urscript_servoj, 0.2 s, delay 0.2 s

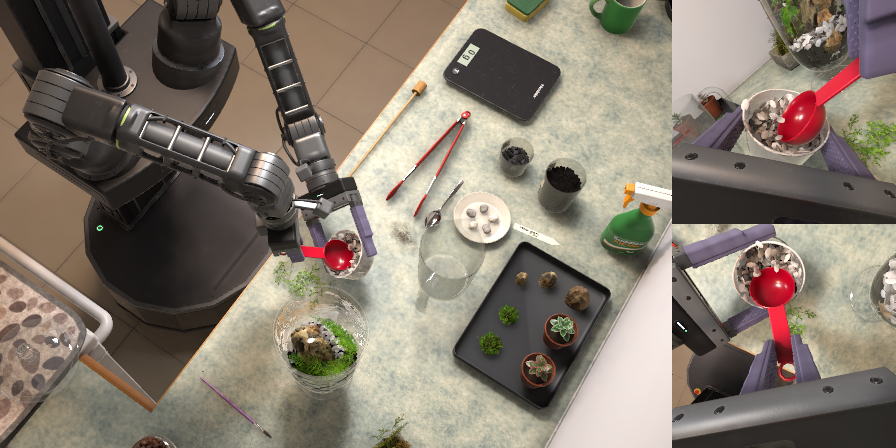R joints -17 24 -6 83 -16 69 156, 573 -148 1050, 13 6 -99, 64 -77 3, 21. L joints -39 40 -23 113 158 36 -33, 652 -89 995, 77 -55 -32, -60 -49 -63, 87. Torso joints 537. Camera 959 -575 2375, -24 35 -91, 83 56 -1
servoj([-0.3042, 0.4241, -0.1031, 1.4525, -0.2840, 1.2096, 2.7302]) # right
rq_move(206) # right
servoj([-0.6723, 0.6985, -0.3944, 1.9798, 2.7544, 0.6323, -0.5718]) # left
rq_move(54) # left
set_torso([0.537])

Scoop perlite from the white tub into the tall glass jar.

servoj([-0.3089, 0.4616, -0.1018, 1.4211, -0.2862, 1.2099, 2.7321]) # right
rq_move(255) # right
servoj([-0.6723, 0.6975, -0.3938, 1.9798, 2.7534, 0.6320, -0.5709]) # left
rq_move(74) # left
